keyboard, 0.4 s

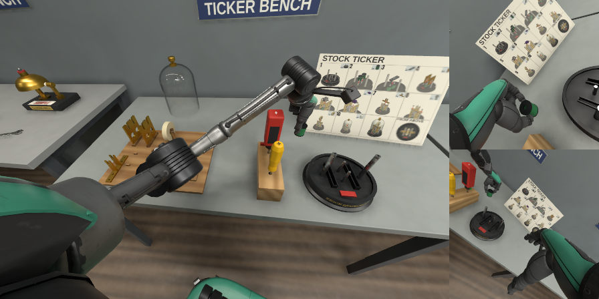R 473 184 97, 0 100 0, 6 0 100, 96, tips 15 -12 123, 21 106 124, 4 106 125, -13 107 122, -28 104 102. L 226 345 429, 0 100 0, -61 0 -80, 14, tips 15 -24 124, 16 -62 125, 7 -45 62, -10 -43 56, -22 -42 51. Base. Head 24 38. Camera 1283, -4 71 70, 100 6 0

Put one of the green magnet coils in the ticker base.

L> d67 r7 s60 x14
